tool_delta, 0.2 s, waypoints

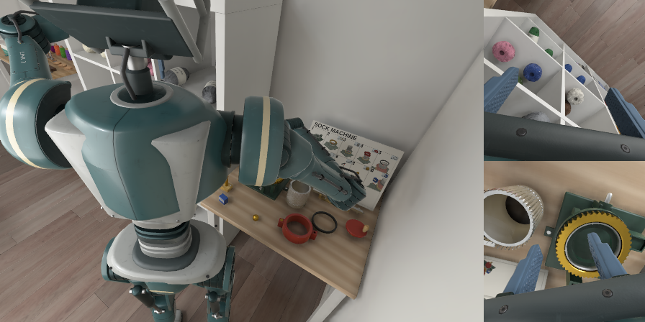R 209 655 716, 0 100 -1, -100 0 6, 58. L -336 344 873, 0 100 0, -100 0 6, 110. Base. Camera 801, 4 65 76, 100 -6 0

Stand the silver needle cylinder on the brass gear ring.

R522453501500500500536 L500500500
